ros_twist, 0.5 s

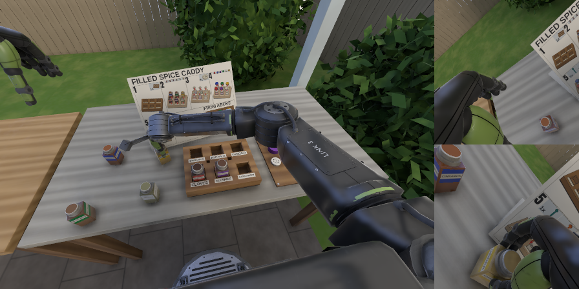R 537 131 58, 0 0 -100, 92 40 0, 42, tips 15 16 125, 24 73 126, 6 73 126, -10 40 66, -21 40 60. L 506 304 374, 0 0 -100, -100 0 0, 96, tips 15 12 123, 21 -106 124, 4 -106 125, -13 -107 122, -28 -104 102. Base. Head -11 50. Camera 100 -12 571, 63 -12 -77, -19 -98 0

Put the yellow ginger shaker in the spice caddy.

right_twist: {linear: {x: 0.000, y: 0.000, z: 0.010}, angular: {x: 0.00, y: 0.00, z: 0.00}}
right_gripper: {position: 0.024}
right_thumb: {thumb_x: 0.006, thumb_y: 0.061, thumb_z: -0.019}
right_index: {index_x: -0.004, index_y: -0.027, index_z: -0.010}
right_middle: {middle_x: -0.002, middle_y: -0.034, middle_z: -0.011}
right_ring: {ring_x: 0.000, ring_y: 0.000, ring_z: -0.006}
right_little: {little_x: 0.001, little_y: 0.000, little_z: -0.005}
left_twist: {linear: {x: 0.000, y: 0.000, z: 0.000}, angular: {x: 0.00, y: 0.00, z: 0.00}}
left_gripper: {position: 0.096}
left_thumb: {thumb_x: 0.000, thumb_y: 0.000, thumb_z: 0.000}
left_index: {index_x: 0.000, index_y: 0.000, index_z: 0.000}
left_middle: {middle_x: 0.000, middle_y: 0.000, middle_z: 0.000}
left_ring: {ring_x: 0.000, ring_y: 0.000, ring_z: 0.000}
left_little: {little_x: 0.000, little_y: 0.000, little_z: 0.000}
cmd_vel: {linear: {x: 0.000, y: 0.000}, angular: {z: 0.000}}
head: {pan: 0.00, tilt: 0.00}
